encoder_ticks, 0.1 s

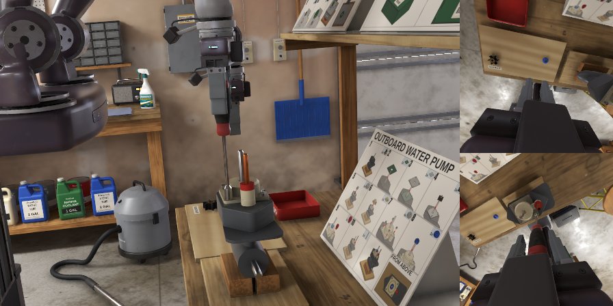R joints -11 4 29 109 0 39 26, 377 -130 391, -1 0 -100, -27 -96 1, 48. L joints -1 30 24 101 0 25 1, 437 184 284, 0 0 -100, 1 -100 0, 19. Torso joints 991. Base. Camera 267 -1110 533, 12 97 -23, 99 -14 -7
1928,2096,2375,3286,2046,2489,2345,48,2040,2386,2323,3195,2048,2334,2060,19,991,0,0,2048

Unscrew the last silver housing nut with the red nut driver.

1930,2097,2376,3286,2053,2487,2667,48,2040,2386,2322,3195,2048,2334,2060,19,991,0,0,2048
